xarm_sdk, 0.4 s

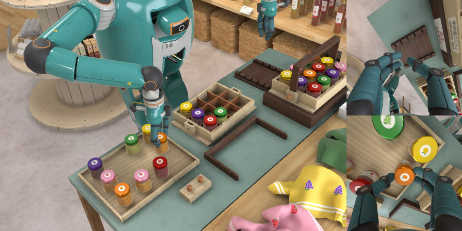R 399 -306 871, -2 3 -100, -59 81 3, 39, tips 0 -29 145, 12 27 146, -12 27 146. L 341 296 961, -1 0 -100, 87 -50 -1, 12, tips 0 15 146, 12 -14 147, -12 -14 146. Base. Camera 1131 -807 1711, -60 46 -65, 66 74 -8
right.set_servo_cartesian([398.6, -305.9, 870.6, 178.2, 0.1, -143.8])
right.set_gripper_position(262)
right.move_thumb(0.0, -28.5, 145.1)
right.move_index(11.5, 27.5, 146.3)
right.move_middle(-11.5, 27.2, 146.4)
left.set_servo_cartesian([340.5, 295.8, 961.3, -179.5, 0.3, 60.0])
left.set_gripper_position(78)
left.move_thumb(0.0, 15.0, 145.8)
left.move_index(11.5, -13.6, 146.6)
left.move_middle(-11.5, -13.8, 146.2)
base.move(0.0, 0.0, 0.0)

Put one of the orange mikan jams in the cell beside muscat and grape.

right.set_servo_cartesian([398.3, -305.9, 896.8, 178.2, 0.1, -143.8])
right.set_gripper_position(156)
right.move_thumb(0.0, -0.5, 134.1)
right.move_index(11.5, 5.5, 139.3)
right.move_middle(-11.5, 5.2, 139.4)
left.set_servo_cartesian([340.5, 295.9, 961.4, -179.5, 0.3, 60.0])
left.set_gripper_position(79)
left.move_thumb(0.0, 14.9, 145.9)
left.move_index(11.5, -12.9, 146.6)
left.move_middle(-11.5, -13.1, 146.2)
